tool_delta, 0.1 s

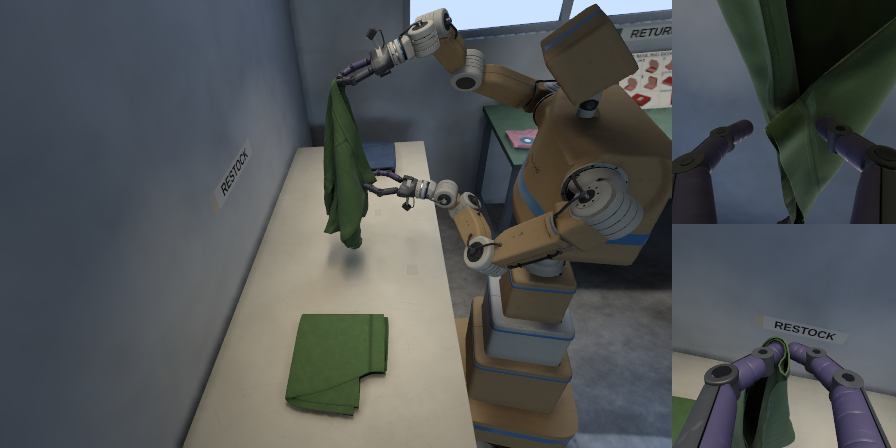R -26 319 1007, -94 34 4, 0 -13 99, 0, tips 0 -6 147, 0 9 147. L 40 634 987, -93 -9 35, -35 0 -93, 55, tips 0 36 146, 0 -36 147. Base. Camera 1790, -7 63 77, 99 11 0

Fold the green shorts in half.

R501500499500500500501t500533477i500454466 L500502505499500500499t500500500i500500500
